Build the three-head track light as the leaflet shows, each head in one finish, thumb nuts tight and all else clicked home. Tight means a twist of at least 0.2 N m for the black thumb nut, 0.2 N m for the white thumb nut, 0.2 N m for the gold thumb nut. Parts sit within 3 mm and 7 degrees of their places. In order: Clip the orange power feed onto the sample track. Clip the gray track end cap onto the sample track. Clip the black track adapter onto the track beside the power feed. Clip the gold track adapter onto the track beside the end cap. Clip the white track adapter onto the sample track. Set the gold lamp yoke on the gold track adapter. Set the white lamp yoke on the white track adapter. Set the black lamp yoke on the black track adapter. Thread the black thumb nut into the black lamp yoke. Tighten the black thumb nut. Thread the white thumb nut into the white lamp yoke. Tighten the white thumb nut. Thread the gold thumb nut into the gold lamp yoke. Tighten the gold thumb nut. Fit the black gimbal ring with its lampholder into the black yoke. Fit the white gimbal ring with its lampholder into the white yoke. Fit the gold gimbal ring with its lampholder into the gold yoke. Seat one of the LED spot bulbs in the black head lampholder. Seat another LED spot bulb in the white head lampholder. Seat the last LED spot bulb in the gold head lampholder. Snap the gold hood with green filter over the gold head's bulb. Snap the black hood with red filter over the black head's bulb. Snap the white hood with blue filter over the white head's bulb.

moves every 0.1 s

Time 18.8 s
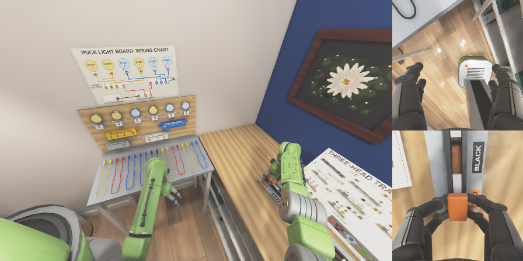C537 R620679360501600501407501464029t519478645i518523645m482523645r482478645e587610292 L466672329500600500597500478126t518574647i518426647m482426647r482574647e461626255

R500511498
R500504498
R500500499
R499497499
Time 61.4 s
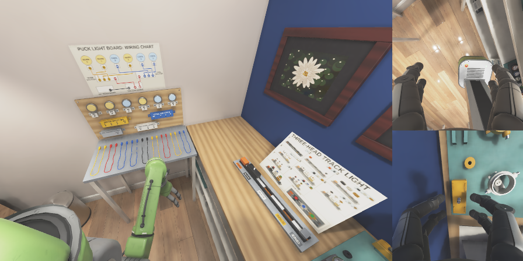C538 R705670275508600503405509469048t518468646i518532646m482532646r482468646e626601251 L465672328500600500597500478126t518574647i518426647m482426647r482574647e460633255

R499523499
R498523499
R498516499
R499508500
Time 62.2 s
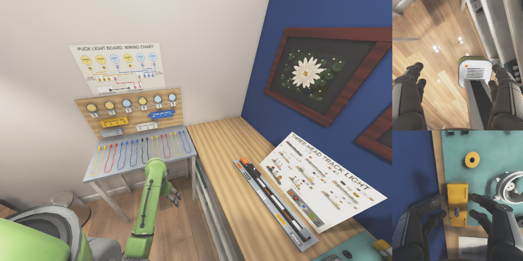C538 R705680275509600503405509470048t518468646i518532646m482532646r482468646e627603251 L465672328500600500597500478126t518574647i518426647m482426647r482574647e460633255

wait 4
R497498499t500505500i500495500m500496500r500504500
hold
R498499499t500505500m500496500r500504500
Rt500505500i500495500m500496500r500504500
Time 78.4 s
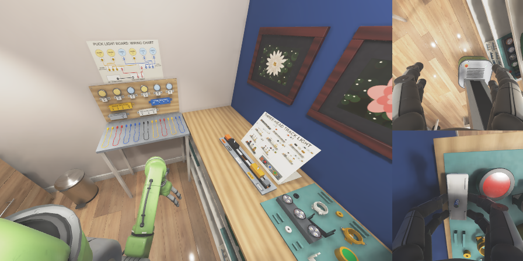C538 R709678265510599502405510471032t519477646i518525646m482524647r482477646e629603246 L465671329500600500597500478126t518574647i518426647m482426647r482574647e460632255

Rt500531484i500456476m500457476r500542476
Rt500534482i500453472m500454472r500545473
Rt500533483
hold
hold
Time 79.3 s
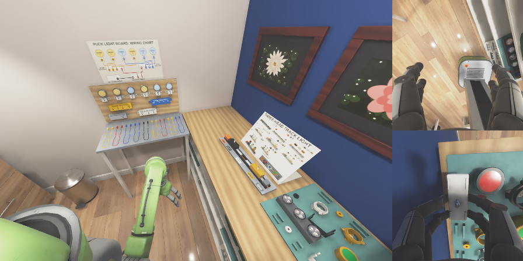C538 R708669266510599502405511471029t519479646i518524646m482523646r482478645e627603246 L465671329500600500597501478126t518574647i518426647m482426647r482574647e459632255

R487468514
R479476523500499501500
R472482533
R468484540500499500500
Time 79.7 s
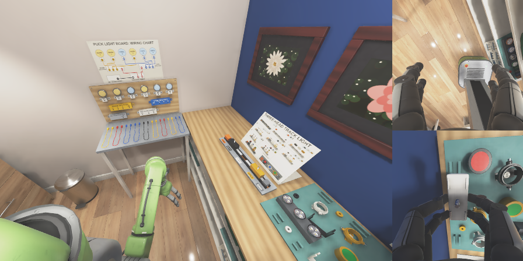C538 R700660277510599503405511470029t519479646i518524646m482523646r482478645e622605250 L465671329499600500597501478126t518574647i518426647m482426647r482574647e459632255

R466486543500499500500e480502519 Le500501500
R465486543
R465485542500499501500
R465486542
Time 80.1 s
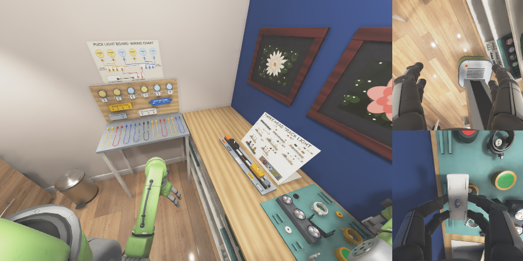C538 R686655295511599503406511469029t519479646i518524646m482523646r482478645e613607257 L465672329500600500597501478126t518574647i518426647m482426647r482574647e460633255

R466486542500499501500
R466486543500498501500
R465485543
R465485542500499500500
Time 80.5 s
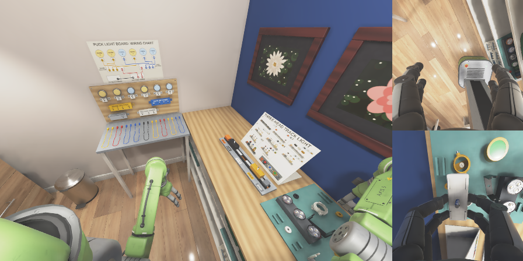C538 R672649313510599503406510467029t519479646i518524646m482523646r482478645e607606265 L465672328499600500597501478126t518574647i518426647m482426647r482574647e460633255

R466486541500499500500
R466485541
R466485542500499500500
R466485542
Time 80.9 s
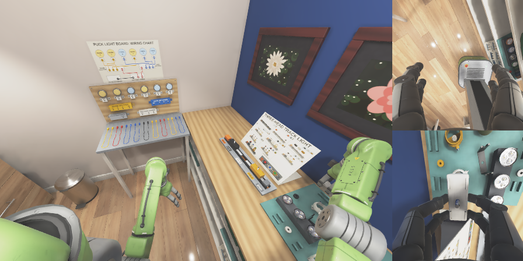C538 R658644331510599502407511466029t519479646i518524646m482523646r482478645e601602274 L465672328500600500597501478126t518574647i518426647m482426647r482574647e460633255

R466486542500499500500
R466486541
R466489540501499500500
R468494538501499500500
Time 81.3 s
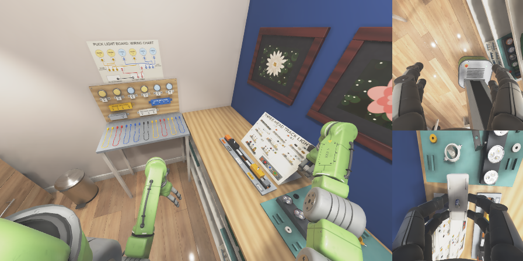C538 R645640349510599502407511465029t519479646i518524646m482523646r482478645e596597284 L465672328500600500597500478126t518574647i518426647m482426647r482574647e460633255

R473504532
R479512525501499500500
R486515516
R491513509t500531484i500453471m500454472r500543475
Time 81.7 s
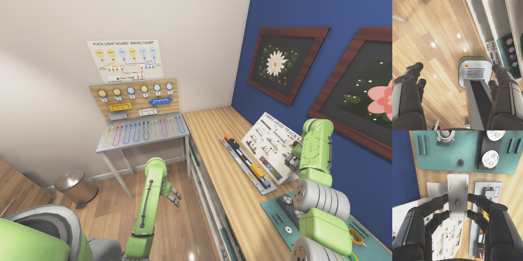C538 R637645359510599502407511464029t519479646i518524646m482523646r482478645e593597291 L465672328500600500597500478126t518574647i518426647m482426647r482574647e460633254

R496508503
hold
R499499498500500500500
R499498498
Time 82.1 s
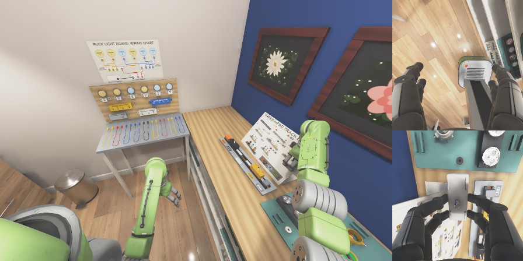C538 R636646359510599503407510464029t519479645i518524646m482523646r482478645e592598292 L465672328500600500597500478126t518574647i518426647m482426647r482574647e460633255

hold
B501501500
R499499499 B504506500
B509515499
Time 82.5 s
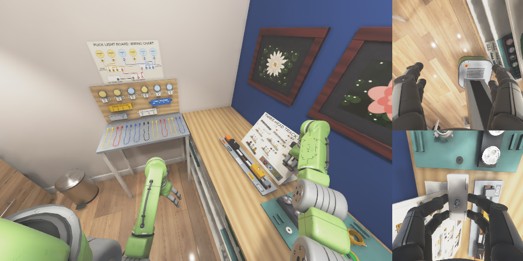C538 R636647360510599503407510464029t519479645i518524646m482523646r482478645e592598292 L465672329499600500597501478126t518574647i518426647m482426647r482574647e459633255

B516525499
B523535499
B528544499
B532550498
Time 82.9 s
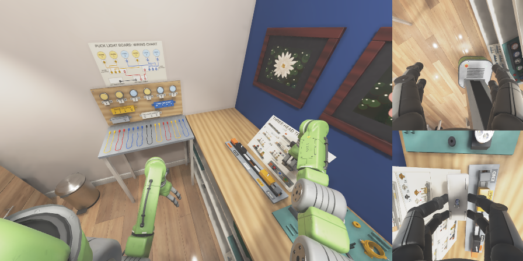C538 R636646360510599503407510464029t519479645i518524646m482523646r482478645e593598291 L464672329500600500597500478126t518574647i518426647m482426647r482574647e461633253

B535554498
B536556498
B535555498
B533553498
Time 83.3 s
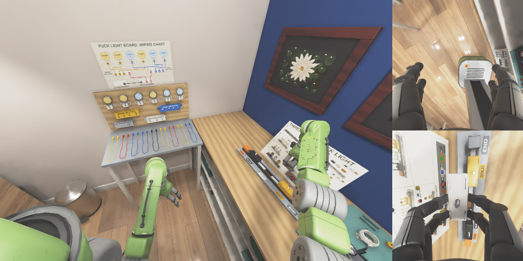C538 R637646359510599503407510464029t519479645i518524646m482523646r482478645e595598289 L466672328500600500597500478126t518574647i518426647m482426647r482574647e463633252

B530548498
B526541498
B521532499
B515523499
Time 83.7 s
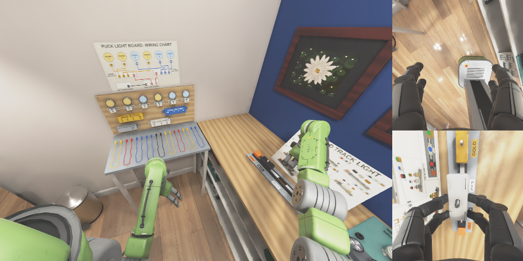C538 R637646359511599502407511464029t519479645i518524646m482523646r482478645e595598289 L466672327500600500597500478126t518574647i518426647m482426647r482574647e463633252

B508512499
hold
hold
hold
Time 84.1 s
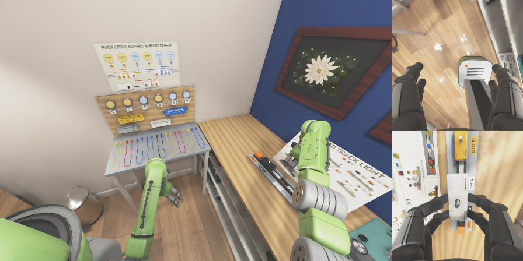C538 R637646359510599503407510464029t519479645i518524646m482523646r482478645e592598292 L465672328500600500597500478126t518574647i518426647m482426647r482574647e460633254

hold
hold
hold
hold
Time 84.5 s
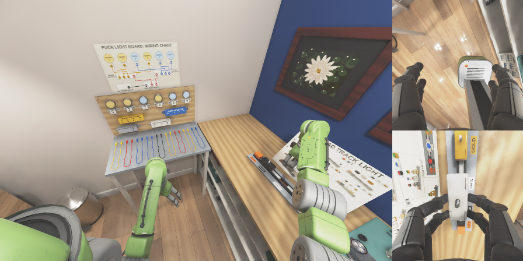C538 R637646359510599502407510464029t519479645i518524646m482523646r482478645e593598291 L466672328500600500597500478126t518574647i518426647m482426647r482574647e460633254

hold
hold
R500508498
R499518499
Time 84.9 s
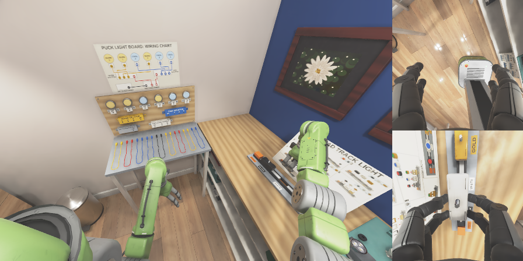C538 R636649360510599503407510464029t519479645i518524646m482523646r482478645e592598292 L465672328500600500597500478126t518574647i518426647m482426647r482574647e460633255

R498529499
R499534500
R499536499501500501500
R499531499
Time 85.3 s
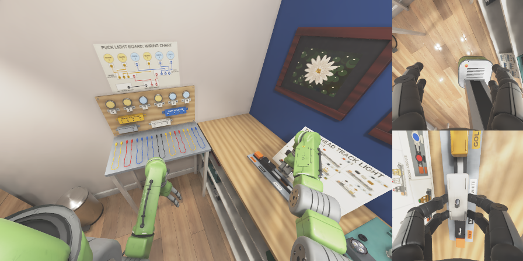C538 R637663359509600503407509464029t519479645i518524646m482523646r482478645e592604291 L465672328500600500597500478126t518574647i518426647m482426647r482574647e460633254

R499524498
R499517498
R499509498
R499502499
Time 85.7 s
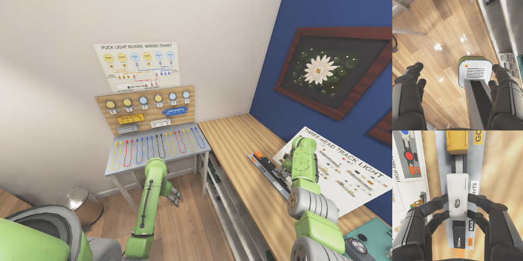C538 R636670359509600503407510464029t519479645i518524646m482523646r482478645e592607290 L465672328500600500597500478126t518574647i518426647m482426647r482574647e460633255

hold
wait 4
R499499498
Rt499531485i501453470
hold
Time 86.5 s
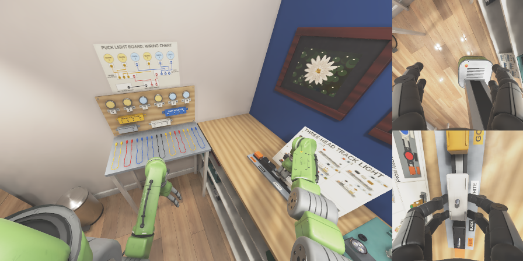C538 R637670359509600503407510464029t518479646i518524646m482523646r482478645e592608290 L465672328500600500597500478126t518574647i518426647m482426647r482574647e460633255

hold
R500501500498499502500
R500503500497499503500
R499505500
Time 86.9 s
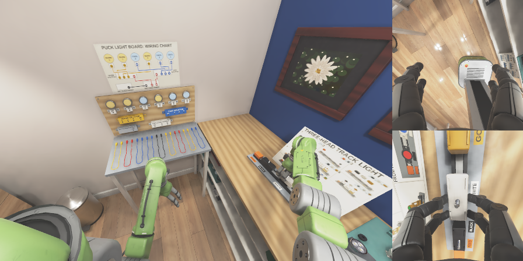C538 R637671360506600501407506463029t518478646i518523646m482523646r482478645e593604292 L465672328500600500597500478126t518574647i518426647m482426647r482574647e460633255

R498508499499500501500
R498509499
R499509499
R499511498
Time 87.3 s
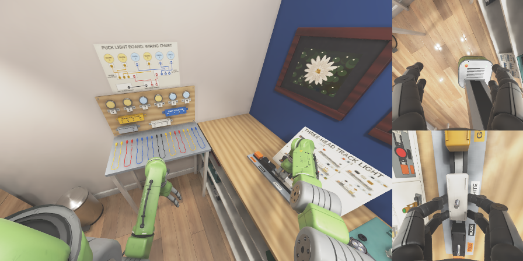C538 R637675360506600500407506463029t518478646i518523646m482523646r482478645e594603294 L466672328500600500597500478126t518574647i518426647m482426647r482574647e460633255

R499514498
R499518498t500531485i500454472r500543476
R499520497
R499519497t500533483i500455474m500455474r500544474
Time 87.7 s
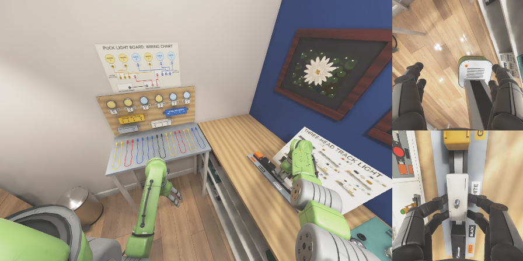C538 R638676362507600501407507463029t518478646i518523645m482523645r482478645e596602296 L466672329500600500597500478126t518574647i518426647m482426647r482574647e461633257

R500517497
R500510498
R500504498
R499499498
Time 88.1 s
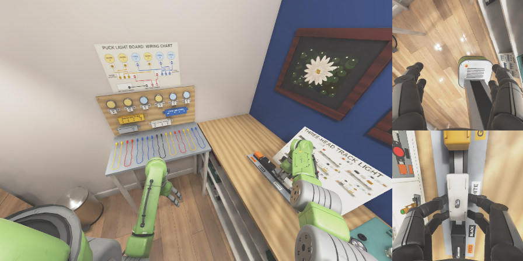C538 R637676361506600500407506463029t518479645i518524646m482523646r482479645e595603295 L466672329500600500597500478126t518574647i518426647m482426647r482574647e460633256

R499496497
R499496498
R499496498
hold
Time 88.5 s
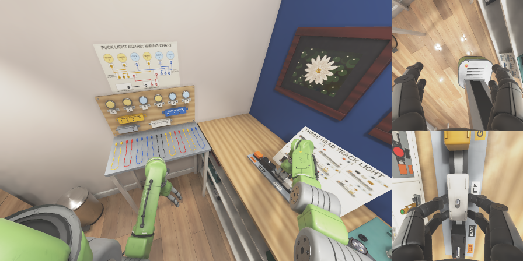C538 R636676360506600500407506463029t518479645i518524646m482523646r482478645e594604293 L465672328500600500597500478126t518574647i518426647m482426647r482574647e460633254

R499496498
Rt500525489i500463482m500463482r500535483
R499498498t500509497i500486496m500486496r500513496
R499499498t500499500i500500501m500500501r500500501
Rt500499500i500501500m500501500r500499500
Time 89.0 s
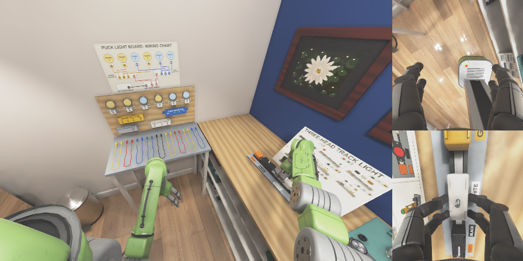C538 R637675360506600500407506463033t518477646i518526647m482526647r482477646e594604293 L465672328500600500597500478126t518574647i518426647m482426647r482574647e460633255

R499500498t500498500r500499500
Ri500501499m500501499r500499499
R499498498t500495500i500505500m500505500r500494500
R499488498t500488501i500512500m500512500r500486501
R499477498t500483501i500516500m500516500r500483501
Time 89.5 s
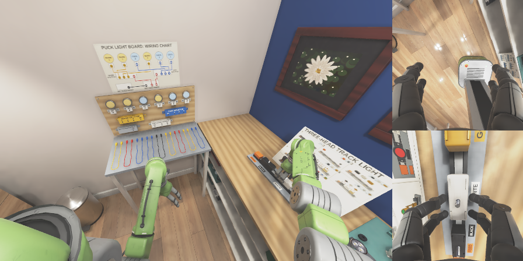C538 R637674360506600500407505463045t518471646i518532647m482531646r482470646e594604293 L465672328500600500597500478126t518574647i518426647m482426647r482574647e460633254

R499468496t500482500i500517500m500517500r500482500
R500466491500502500500t500482500i500517500m500517500r500482500
R503472481500505500500t500487500i500513500m500513500r500486500
R505483469500507501500
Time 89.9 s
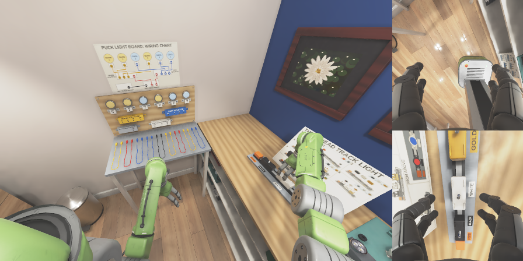C538 R638661356507600501406506466088t518448647i518552647m482552647r482448647e593604290 L465672328500600500597500478126t518574647i518426647m482426647r482574647e460633255

R508493456499508501500t500497500
R511497448499510501500
R512500444499511501500
R512500443499512501500
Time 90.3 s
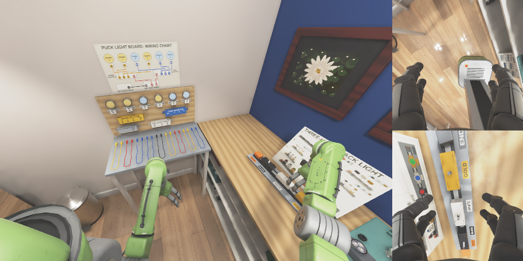C538 R642659337506600501402506479094t518445647i518555647m482555647r482445647e592613276 L465672328500600500597500478126t518574647i518426647m482426647r482574647e460633255

R511500443499512501500
R511500444499513501500
R511501444499513501500
R512501444499514501500
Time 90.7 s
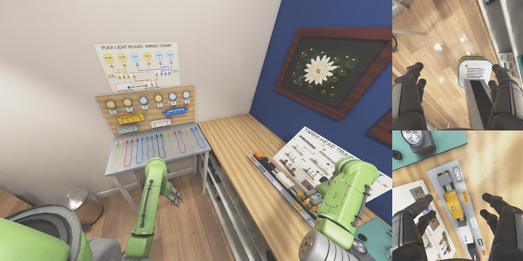C538 R647659314505600500400505497094t518445647i518555647m482555647r482445647e590619262 L465672328500600500597500478126t518574647i518426647m482426647r482574647e460633255

R512500444499514501500
R512500443499514501500
R511501443499515501500
R512502444499515501500e496497476 Le500501501
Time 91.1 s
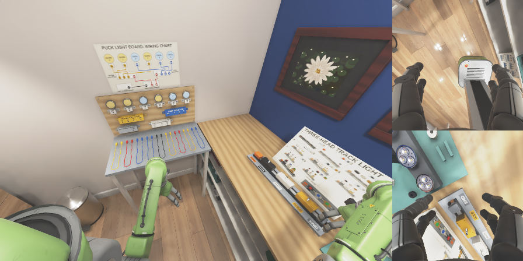C538 R652659290504600499402504518094t518445647i518555647m482555647r482445647e588622250 L465672329500600500597500478126t518574647i518426647m482426647r482574647e460633255

R512502444499515501500
R511502444499515501500
R511503444499516501500
R512501444500516501500
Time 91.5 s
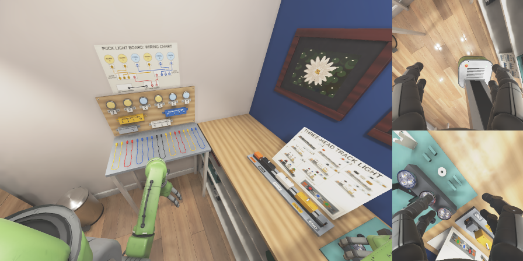C538 R657661267502600499408503539094t518445647i518555647m482555647r482445647e587622241 L465673329500600500597500478126t518574647i518426647m482426647r482574647e460634256

R511502444500515501500
R511502444500514500500
R511502444499514500500
R511501445499515500500
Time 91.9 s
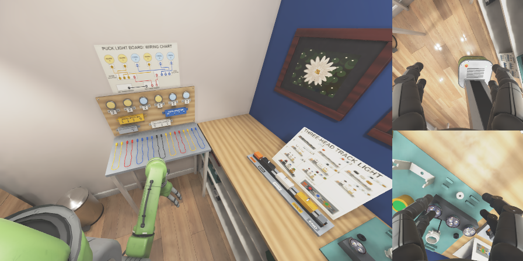C538 R662662244501600499418501558094t518445647i518555647m482555647r482445647e589623234 L465673329500600500597500478126t518574647i518426647m482426647r482574647e460634256

R511501445500514500500
R511501445500514500500
R511501445500513500500
R511501445499513500500
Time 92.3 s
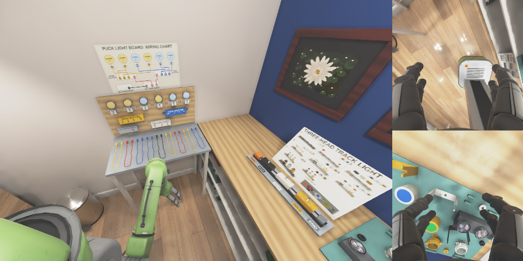C538 R667663221500600500432500573094t518445647i518555647m482555647r482445647e593622226 L465673329500600500597500478126t518574647i518426647m482426647r482574647e460634256

R511501444499512500500
R511501445500512500500
R511501447500511499500e515492478 Le500501500
R510501449500509499500
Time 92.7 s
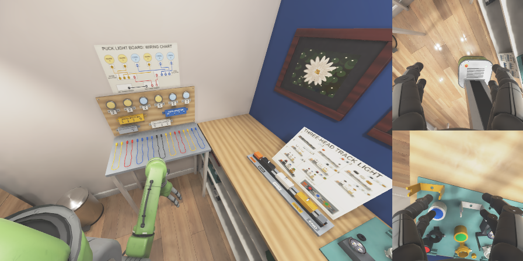C538 R672664198499600500446499584094t518445647i518555647m482555647r482445647e600620217 L465673329500600500597500478126t518574647i518426647m482426647r482574647e460634256

R508501455499508499500
R507502462499507499500
R505503472499505499500
R504503481500503499500
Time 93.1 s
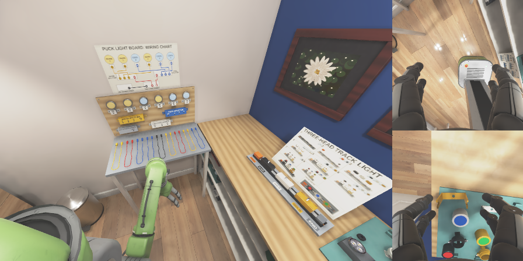C538 R675665182500600500454500589094t518445647i518555647m482555647r482445647e605618210 L465673329500600500597500478126t518574647i518426647m482426647r482574647e460635256

R502502490
R500500497499501500500
hold
hold
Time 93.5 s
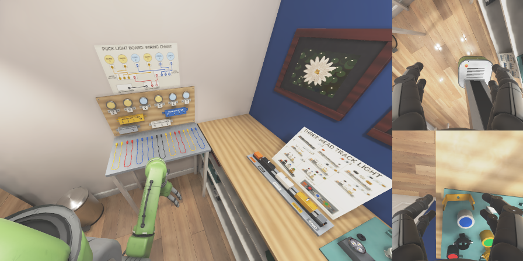C538 R676666179500600500456500590094t518445647i518555647m482555647r482445647e606617208 L465673329500600500597500478126t518574647i518426647m482426647r482574647e460635256

R499499500
hold
hold
R499500501
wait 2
